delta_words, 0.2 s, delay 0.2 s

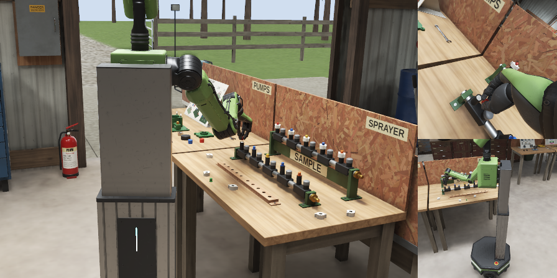R 173 613 2286, -1 100 0, 71 1 70, 3, tips 14 38 125, 24 55 126, 6 57 127, -10 42 59. Base. Camera 743, 0 27 96, 100 -2 0

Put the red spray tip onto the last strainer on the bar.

R right 4 down 7 away 10 ccw 1 close 3t499508498i499498499m500493497r500500501 B500500500
